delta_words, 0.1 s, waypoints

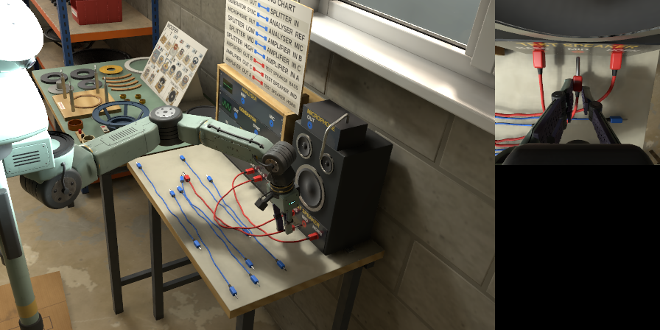R 172 899 1137, 18 98 10, 52 -1 -86, 14. Base. Camera 954, 4 52 85, 100 -7 0

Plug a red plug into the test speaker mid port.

R right 12 up 1 away 7 close 14 B500500500
